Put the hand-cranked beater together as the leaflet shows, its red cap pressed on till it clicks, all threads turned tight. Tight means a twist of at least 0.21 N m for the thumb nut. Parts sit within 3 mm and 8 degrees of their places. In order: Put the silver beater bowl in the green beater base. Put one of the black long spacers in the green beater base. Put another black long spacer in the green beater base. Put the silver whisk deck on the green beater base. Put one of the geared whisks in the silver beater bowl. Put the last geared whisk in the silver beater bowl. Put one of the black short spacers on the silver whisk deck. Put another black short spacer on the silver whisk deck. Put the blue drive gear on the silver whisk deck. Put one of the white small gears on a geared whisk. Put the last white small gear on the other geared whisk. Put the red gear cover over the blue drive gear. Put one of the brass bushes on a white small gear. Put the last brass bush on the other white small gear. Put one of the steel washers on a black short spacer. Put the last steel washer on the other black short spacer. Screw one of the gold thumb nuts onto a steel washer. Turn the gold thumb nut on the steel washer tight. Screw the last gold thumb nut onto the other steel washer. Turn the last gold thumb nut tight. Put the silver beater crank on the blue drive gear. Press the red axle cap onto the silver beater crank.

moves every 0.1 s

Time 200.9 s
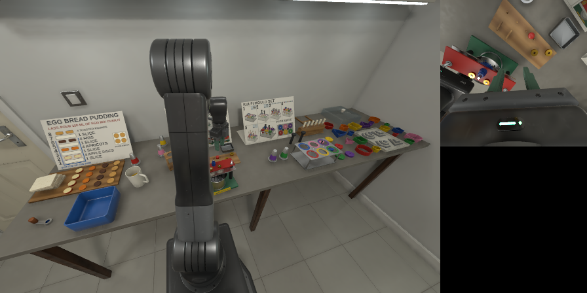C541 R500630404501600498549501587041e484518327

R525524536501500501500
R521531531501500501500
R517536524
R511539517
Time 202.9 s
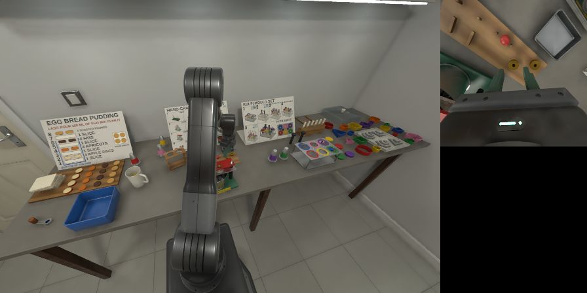C541 R510658419500600500548500587041e490535355

R500511499
R499518499
R499521499
R499518498
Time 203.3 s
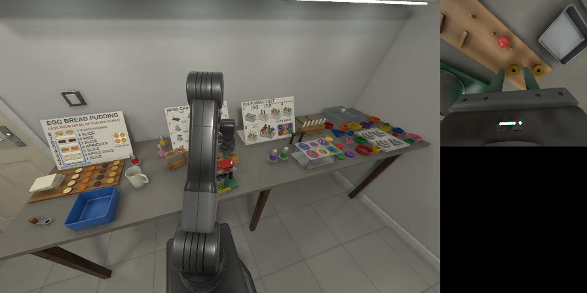C541 R509666419500600500548500587041e490539359

R500511498
R500507499
R500504499
R499502499
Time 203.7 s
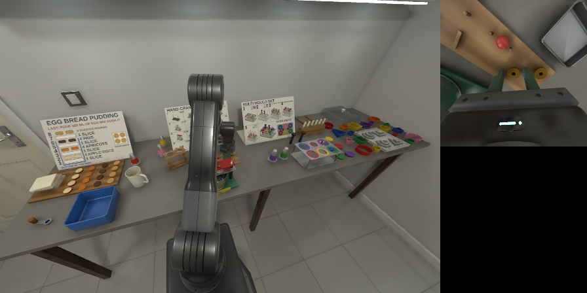C541 R510669419500600500548500587041e490541361

hold
hold
R500499499500500500460
hold
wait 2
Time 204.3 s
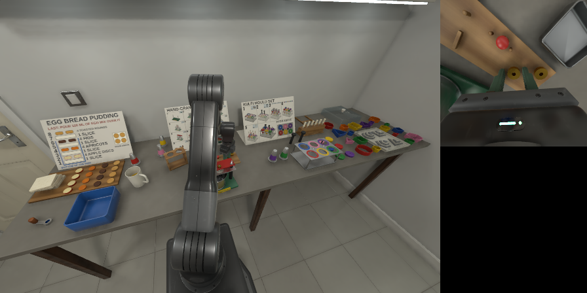C541 R510669419500600500548500587027e490541361

hold
hold
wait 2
R499490499
R499479499
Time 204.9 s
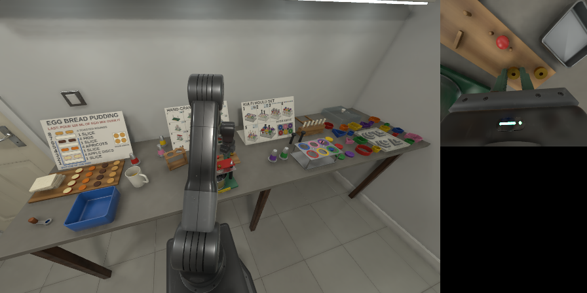C541 R509668419500600500548500587026e490540360

R500464497500498500500
R501451494500495500500
R501443487500489500500
R501442478500482500500
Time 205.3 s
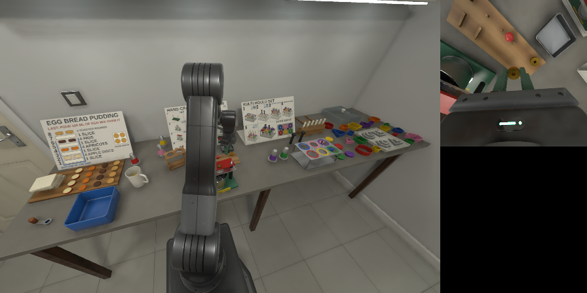C541 R510649416500600500540500591026e489530348

R502449467500472500500
R503459459500464500500
R504473454499460500500
R504485453499459500500
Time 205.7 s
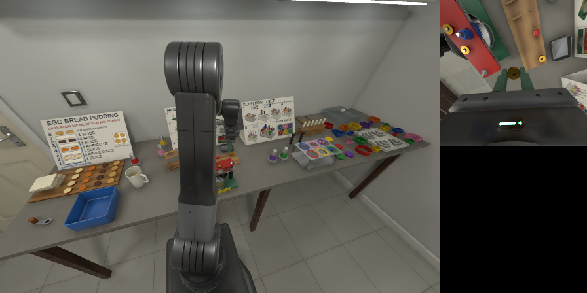C541 R511632403500600501499499600026e489519328

R504494457500461500500
R503498462500466500500
R502501473499476500500
R501502484499486500500
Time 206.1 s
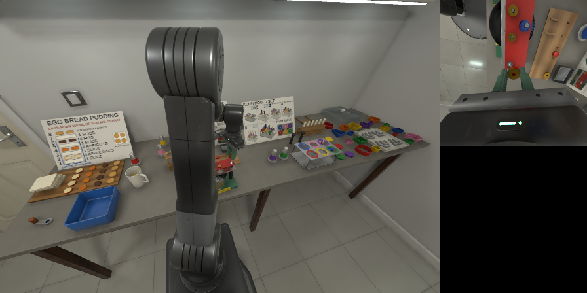C541 R513629384500600500445500584026e489514315

R501502493500494500500
hold
hold
hold
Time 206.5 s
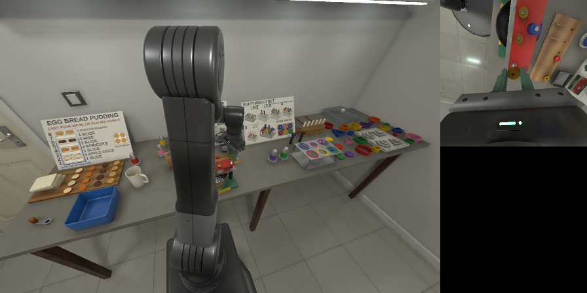C541 R514630383500600500441500581026e489514314

R499504499
R499508498
R500510499
R500509499
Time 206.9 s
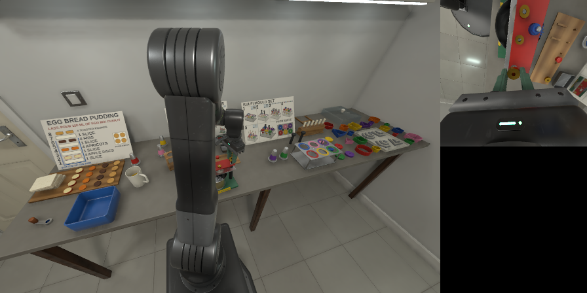C541 R514634382500600500441500581026e489515316

R500505499
hold
R499500499
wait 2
R499502499
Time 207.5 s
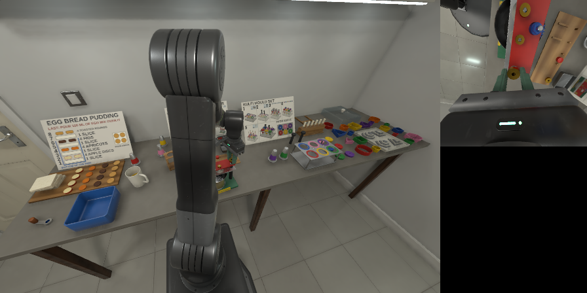C541 R514635382500600500441500581026e489515317

R499505499
R499506499
R499505499
R499503499
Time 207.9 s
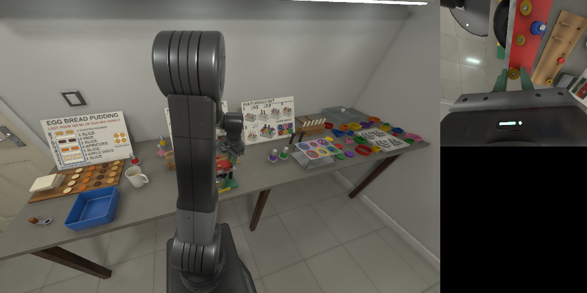C541 R514637382500600500441500581026e490515319

hold
hold
R499499499500500500500
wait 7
R499500499500508500500
R498500498500518500500
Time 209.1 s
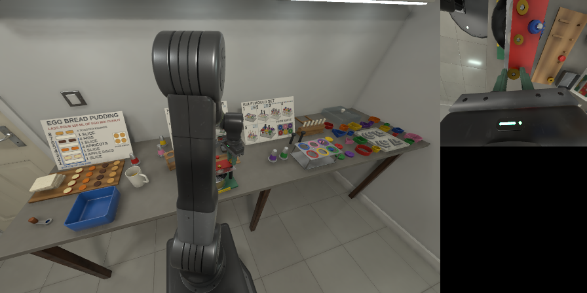C541 R514637383500600500448500585026e489515319

R498500499500533500500
R498500499500545500500
R498500499500550500500
R498500499500552500500
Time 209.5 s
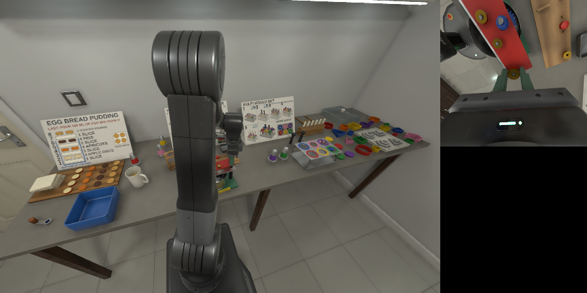C541 R514637383500600500511500599026e489515319

R499500499500552500500
R499500499500552500500
R499500499500552500500
R499500499500552500500
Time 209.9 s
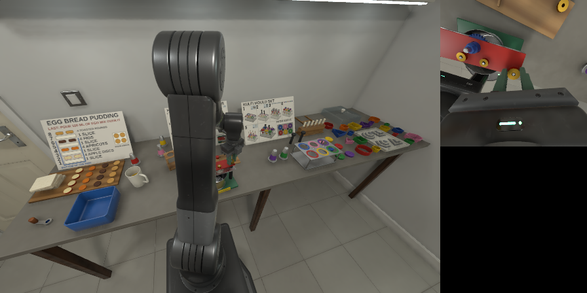C541 R514637383500600500572500570026e489515319

R499500499500552500500
R499500499500552500500
R499500499500552500500
R499500499500552500500
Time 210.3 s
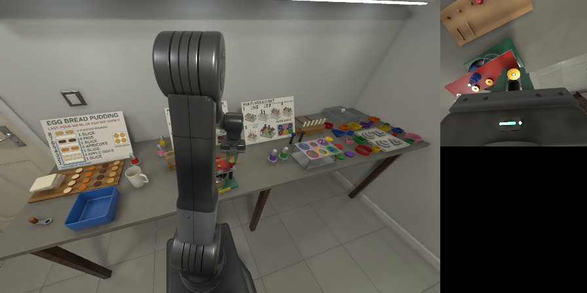C541 R514637383500600500599500490026e490516319

R500500499500552500500
R500500499500551500500
R500500499500551500500
R500500499500552500500
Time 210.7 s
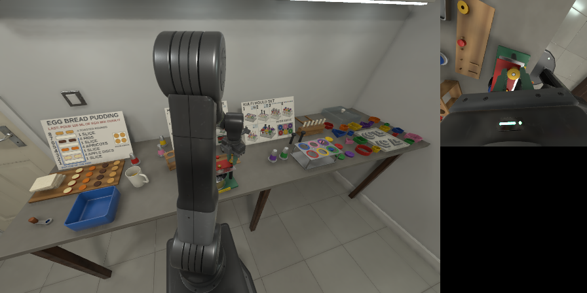C541 R514637383500600500571500429026e490516319

R500500499500552500500
R500500498500551500500
R499500498500551500500
R499500498499552500500
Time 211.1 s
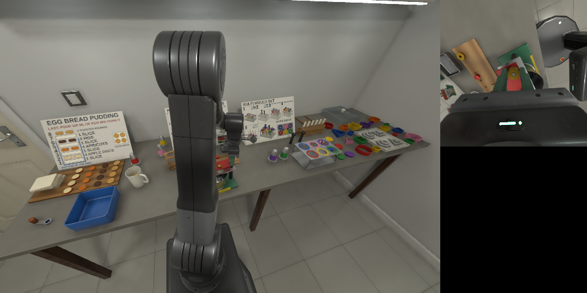C541 R514637383500600500491500400026e490515319

R499500498499552500500
R499500498500551500500
R499500498500551500500
R499500498499551500500
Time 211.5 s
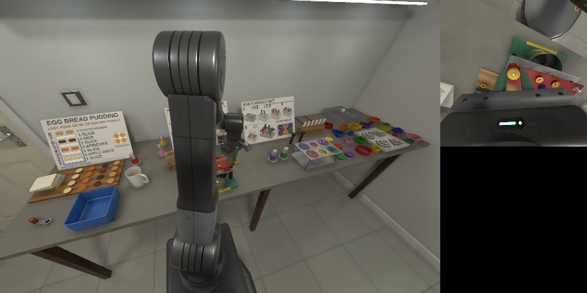C541 R514637382500600500430500428026e490515319

R499500498499551500500
R499500498499548500510
R499500498499531500500
R499500498500513500500
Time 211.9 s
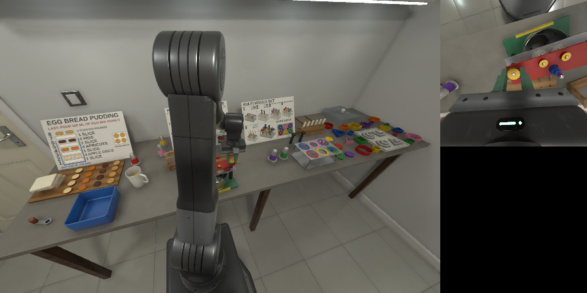C541 R514637382500600500401500486027e490515319

hold
hold
hold
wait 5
R500500500
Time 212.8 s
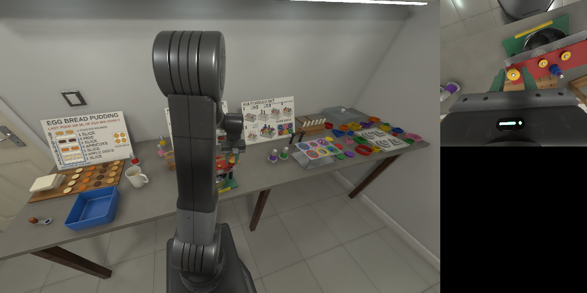C541 R514637382500600500401500487036e490515319

hold
hold
hold
R500499499500477500500
R500499499500454500500
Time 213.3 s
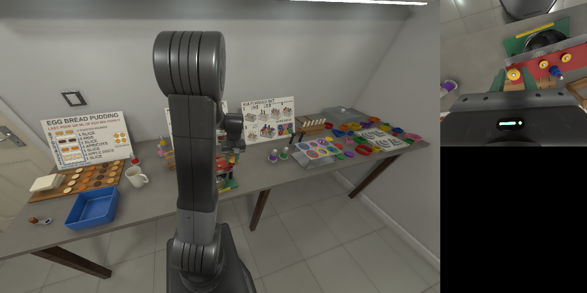C541 R514637382500600500403500474036e490515319

R500499499500446500500
R500500500500446500500
R500500500500446500500
R500500500500445500500
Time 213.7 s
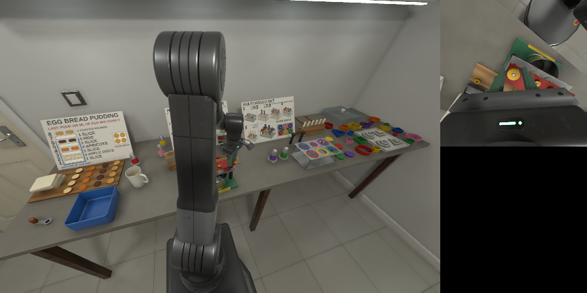C541 R514637382500600500453500412036e490516319

R500499500500445500500
R500499500500446500500
R499499499500446500500
R499500499500445500500
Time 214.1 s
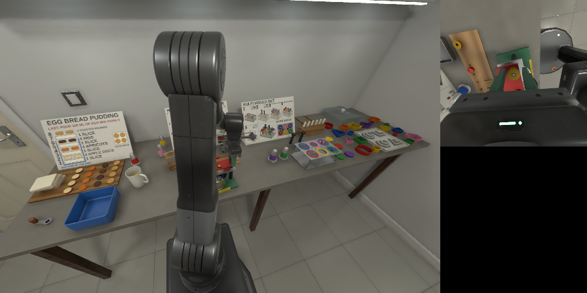C541 R514637383500600500532500405036e490516319

R499500500500445500500
R499500500500446501500
R499499500500446501500
R500499499500446500500
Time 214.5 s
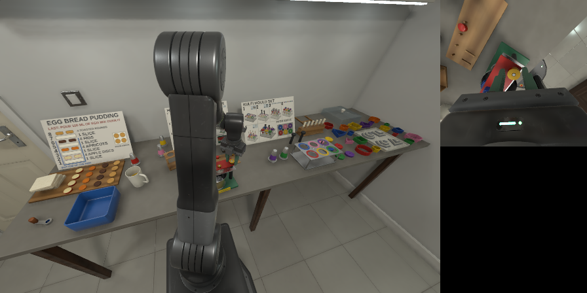C541 R514637383499600500592500460036e490516320

R499499499500445500500
R499500499500445500500
R499500500500446500500
R499500499500446500500
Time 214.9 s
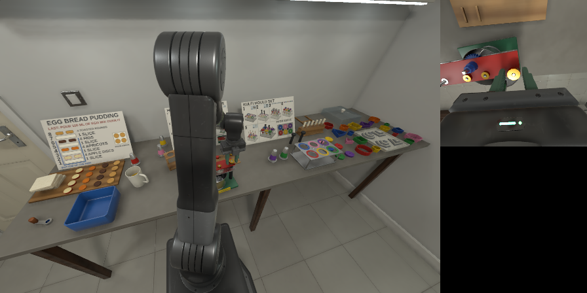C541 R514637383500600500595500530036e490516320

R499499499500445500500
R499499499501445500500
R500499499501446500500
R500500498500446500500
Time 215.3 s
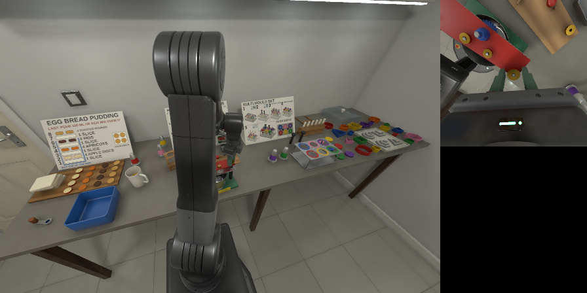C541 R514637383500600500542500591036e490516319

R500500498500446500500
R499500499500446500500
R499499499500445500500
R500499499500445500500
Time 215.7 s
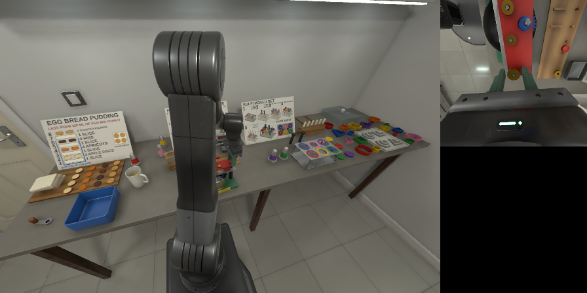C541 R514637382500600500463500593036e490516319

R500499499500446500500
R500500499500450500481
R500500499500469500500
R500500499500492500500
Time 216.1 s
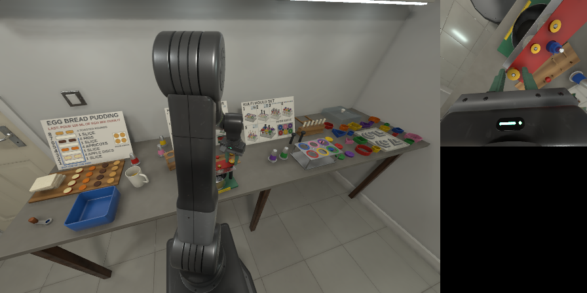C541 R514637382500600499409501542036e490516319

R500500499500508500500
R499500499500518500500
R499500499500533500500
R499500500500547500500
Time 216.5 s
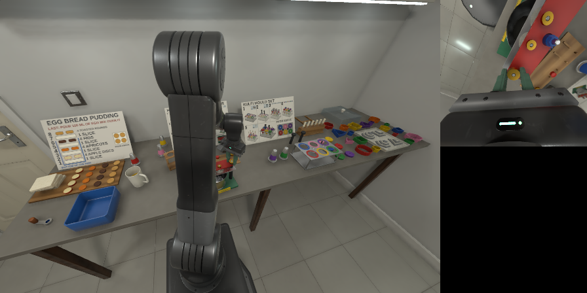C541 R514637382500600499417501556027e490516319

R499500500500552500500
R499500500500553500500
R500500500500553500500
R500500500500553499500
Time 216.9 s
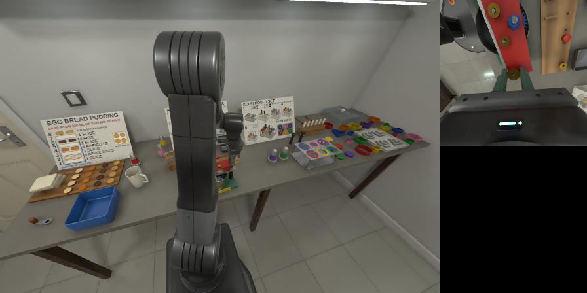C541 R514637383500600499481501598027e490516320

R500500500500553499500
R500500500500553500500
R500500499500553500500
R500500499500553499500
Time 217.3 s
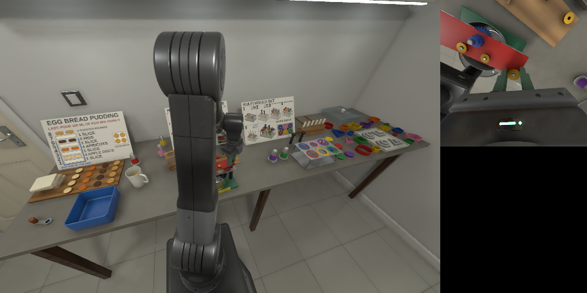C541 R514637383500600500557500582027e490516320

R500500499500553500500
R500500499500553500500
R500500499500553499500
R500500499500553499500
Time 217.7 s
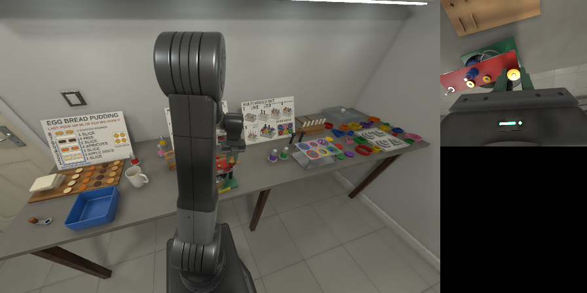C541 R514637383500600500600500506027e490516320

R500500499500553500500
R500500499500553500500
R500500499500553499500
R500500498500553500500
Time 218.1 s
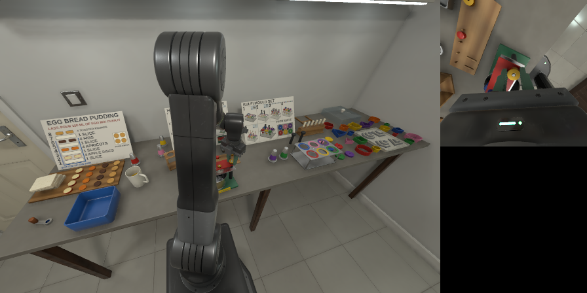C541 R514638383500600500574500432027e490516320

R500500498500553500500
R500500498499553500500
R499500498499553500500
R499500498500553500500
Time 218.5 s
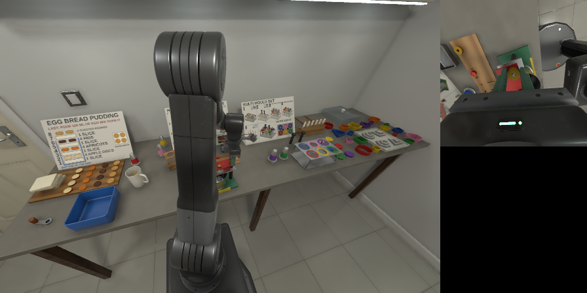C541 R514638383500600500513500401027e490516320

R499499499500553500500
R499499499499553500500
R499499499500553500500
R499499499500553500500
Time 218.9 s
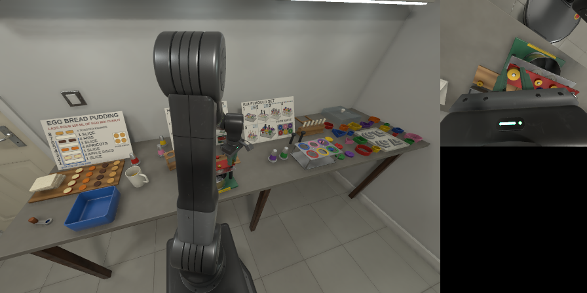C541 R514638382500600500430500428027e490516319

R499499499500553500500
R499499499500550500510
R499499499500532500500
R499499499500512500500
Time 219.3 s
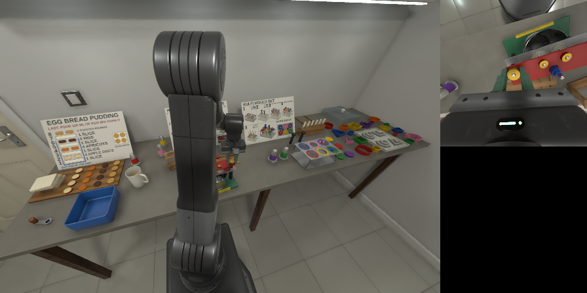C541 R514638382500600500401500485027e490516319

R499499499500503500500
hold
hold
hold
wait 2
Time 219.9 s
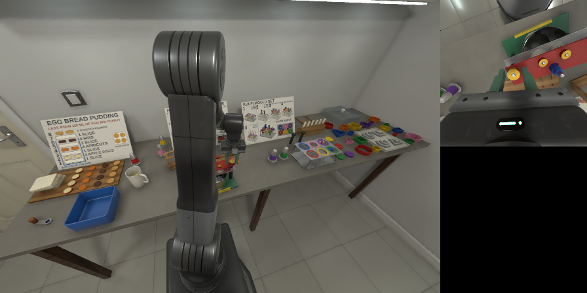C541 R514638382500600500400500490037e490515319

R500500500500477500500
R501500500500454500500
R501500499500446500500
R500499499500445500500
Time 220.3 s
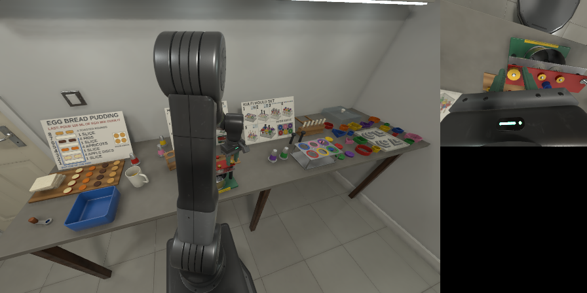C541 R514638382500600500427500432037e490516319

R499499500500445500500
R500499500500445500500
R500500500500445500500
R500500500500445500500
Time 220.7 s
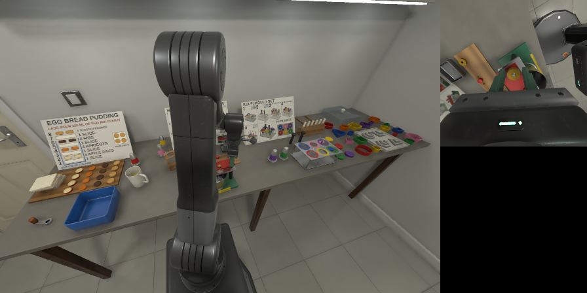C541 R514638383500600500501500400037e490516320

R499500500500445500500
R499499499500445500500
R499499499500446500500
R499499499500446500500
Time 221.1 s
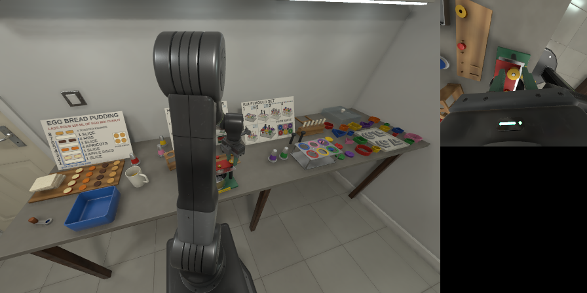C541 R514638383500600500567500426037e490516320

R499500500500445500500
R499500500500445500500
R499500500500445500500
R499499499500445500500
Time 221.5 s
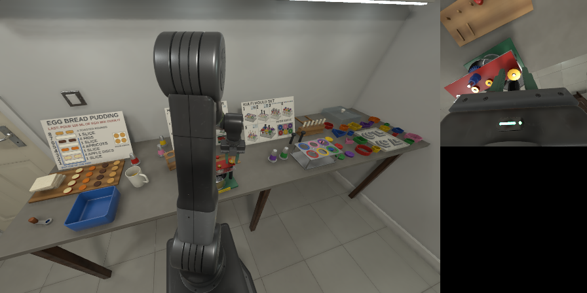C541 R514638383500600500600500499037e490516320

R499499499500445500500
R500499499500446500500
R500500499500446500500
R499500499500445500500
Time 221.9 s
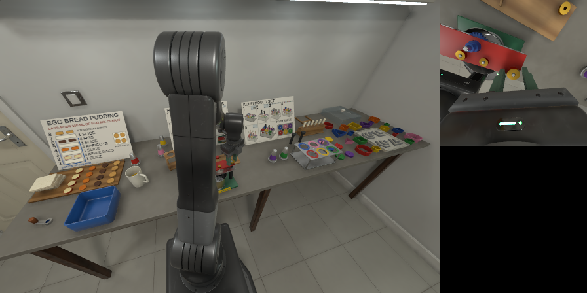C541 R514638383500600500561500580037e490516320

R499500498500445500500
R499499498500445500500
R500499499500445500500
R500499499500445500500
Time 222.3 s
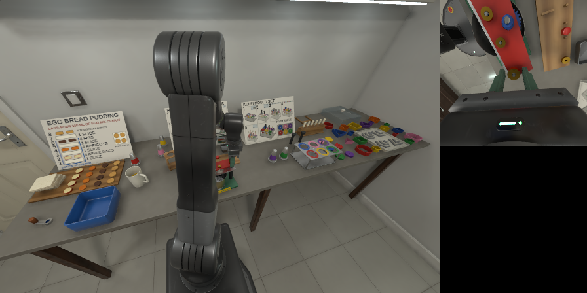C541 R514637383500600500492500600037e490516320

R500500499500445500500
R500500499500446500500
R500500499500446500500
R500499499500449500481
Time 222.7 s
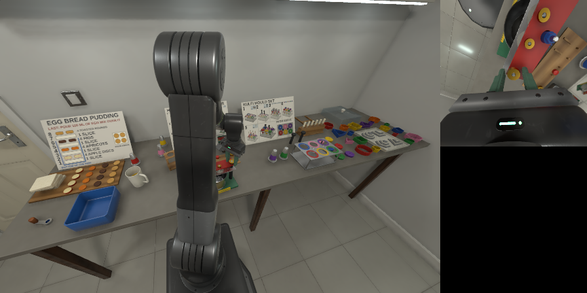C541 R514638382500600499416501554037e490516320

R500499499501469501500
R499499499501492501500
R499500499500508500500
R499501499500518499500
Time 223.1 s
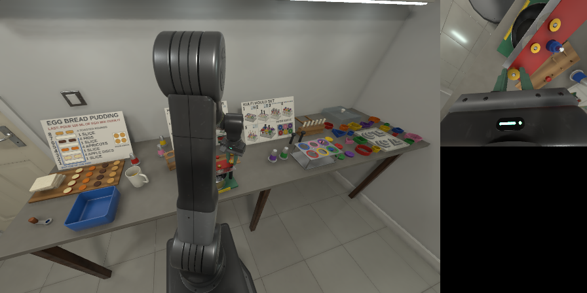C541 R514638382500600500412500547025e490516319

R499501499500533500500
R499501499499546500500
R499501499499553500490
R499501500500554500500
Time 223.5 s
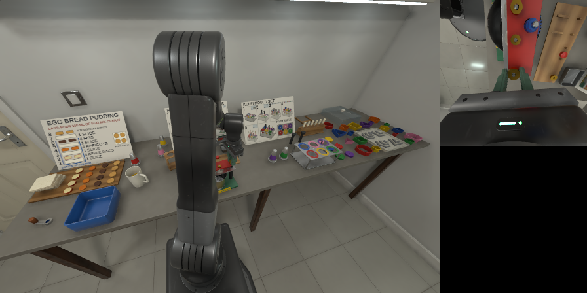C541 R514638383500600500461500592025e490516319

R499501500499554500500
R500501500499554500500
R500501500500554500500
R500501500500553500500
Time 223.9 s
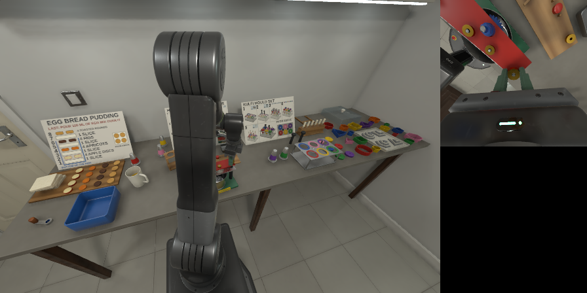C541 R514638383500600500539500592025e490516320

R500501499499553500500
R500500499499554500500
R500500499499554500500
R500500499500554500500
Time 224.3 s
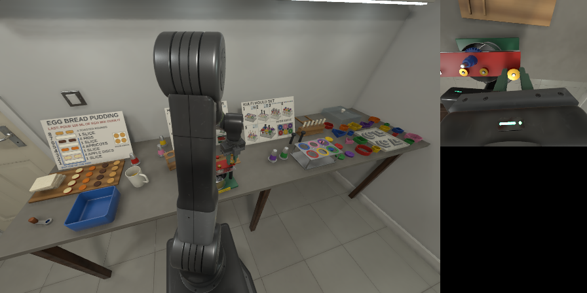C541 R514638383500600500593500536025e490516320

R500500499500553500500
R500500499500553500500
R500500499500553500500
R500500499500553500500
